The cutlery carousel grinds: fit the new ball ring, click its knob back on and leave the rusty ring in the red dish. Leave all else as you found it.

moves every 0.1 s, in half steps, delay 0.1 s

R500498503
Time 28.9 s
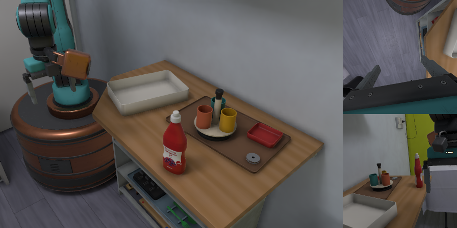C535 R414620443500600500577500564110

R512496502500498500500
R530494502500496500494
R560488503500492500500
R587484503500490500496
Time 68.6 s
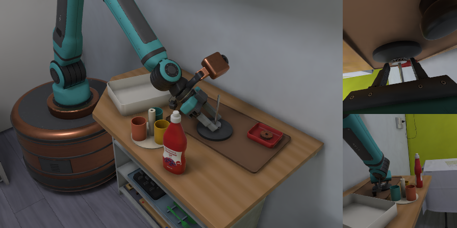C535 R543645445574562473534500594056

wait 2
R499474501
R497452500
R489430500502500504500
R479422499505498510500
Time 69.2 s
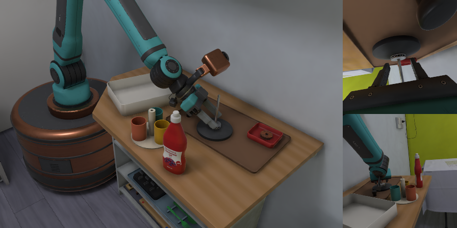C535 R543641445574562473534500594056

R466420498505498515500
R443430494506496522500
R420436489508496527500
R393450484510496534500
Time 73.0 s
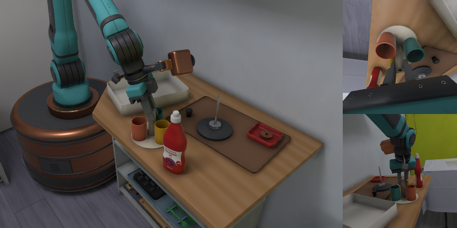C535 R490634438533594491526500597020

R503412504
R509386504
R528370507
R549368508
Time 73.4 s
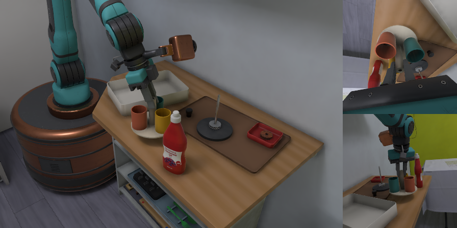C535 R491621438533594491526500597020

R578380513
R601398515
R620422517
R632438520
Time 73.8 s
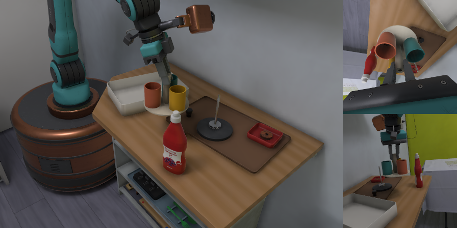C535 R504602440533594491526500597020

R637452522
R638458522
R631470521
R621482519
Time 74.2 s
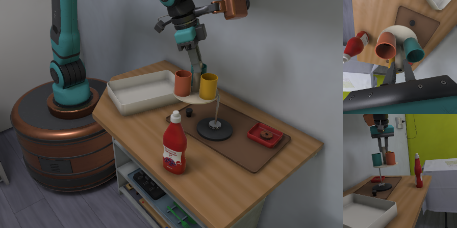C535 R526594443532594491526500597020

R593502514
R562514509
R529514505
hold
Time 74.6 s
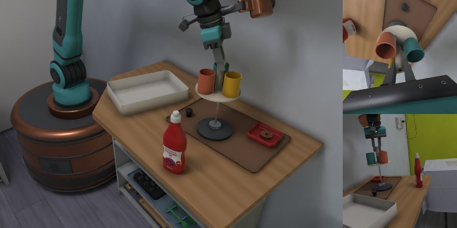C535 R542595445533594491526500597020

hold
R497496501
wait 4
R496496500
hold
hold
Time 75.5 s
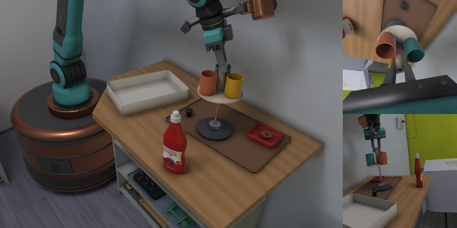C535 R542596445533594491526500597020

R496498500
R496502500
R496506498
R498510499
R500512500
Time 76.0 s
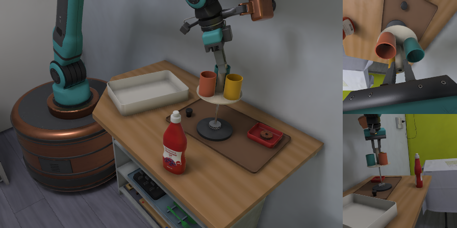C535 R542596445533594491526500597020

R499512502
R497510501
R497510501
R497508501
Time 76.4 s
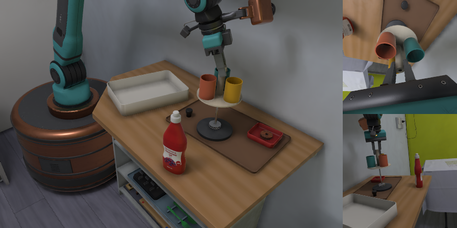C535 R542599445533594491526500597020

R497504501
hold
hold
hold
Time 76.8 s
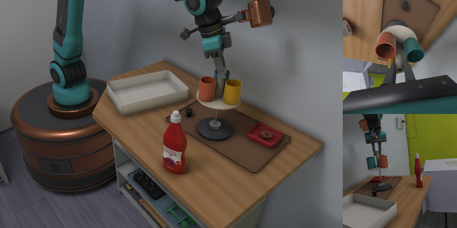C535 R542601445533594491526500597020

R497516501
R497536501
R497566501
R497584501
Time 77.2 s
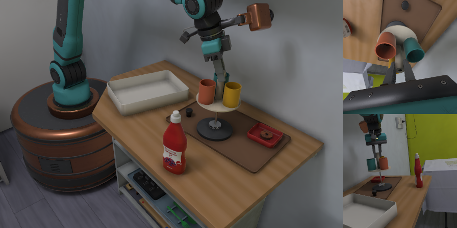C535 R542604445533594491526500597020

R497594501
R497592501
R497574501
R497556501
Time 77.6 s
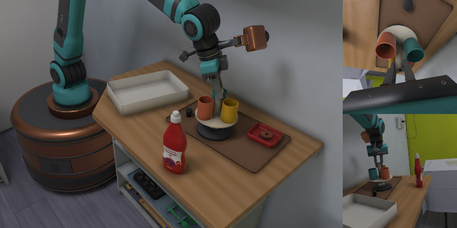C535 R542620445533594491526500597020

R497534501
R497524501
hold
hold
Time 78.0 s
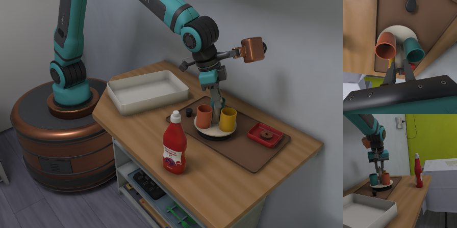C535 R542627445533594491526500597020

hold
R498500499500500500532
R498498499
hold
hold
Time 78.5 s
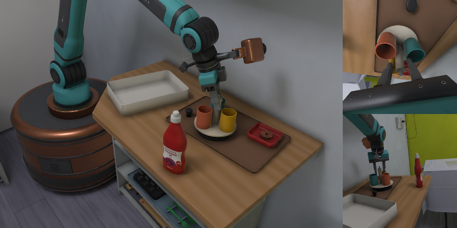C535 R542627445533594491526500597050

hold
R499496502
hold
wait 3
R497476501
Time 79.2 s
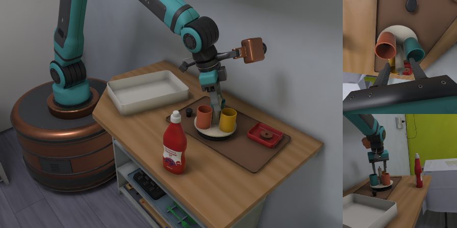C535 R542627445533594491526500597052

R495454502
R483436512502500505500
R469436527503500512500
R445472552505500522500
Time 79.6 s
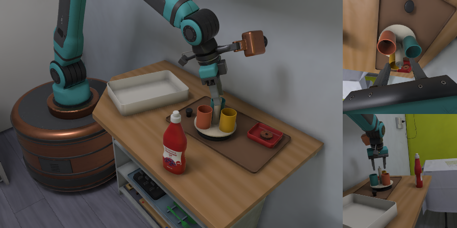C535 R541620446532594492526500597052

R426512570507500529500
R415554579510500531500
R414576579509500532500
R427590567508500530500
